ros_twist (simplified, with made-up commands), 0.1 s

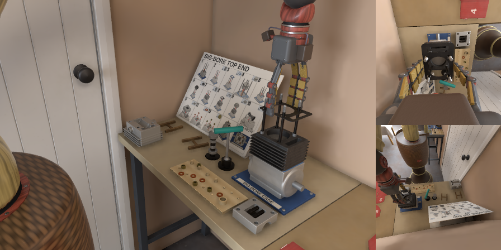R 686 -251 256, 0 0 -100, -96 29 0, 83. Base. Camera -58 -507 562, 71 54 -44, 61 -79 0

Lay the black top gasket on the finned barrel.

twist: {linear: {x: -0.001, y: 0.000, z: -0.150}, angular: {x: 0.00, y: 0.00, z: 0.00}}
gripper: {position: 0.079}
cmd_vel: {linear: {x: 0.000, y: 0.000}, angular: {z: 0.00}}
